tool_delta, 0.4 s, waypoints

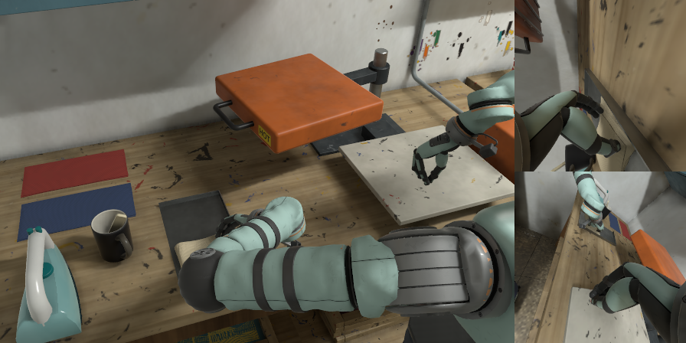R 362 655 813, 10 99 -3, -95 11 28, 0, tips 10 36 103, 18 40 105, 3 43 105. L -80 812 773, -62 77 -19, 32 2 -95, 52, tips 13 -7 104, 17 -71 105, 4 -72 105. Camera 832, -1 61 79, 100 1 0

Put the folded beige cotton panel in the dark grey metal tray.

R500500500t500502499i500498500m500499499 L502500505500500500500t500499500i500500500m500500500
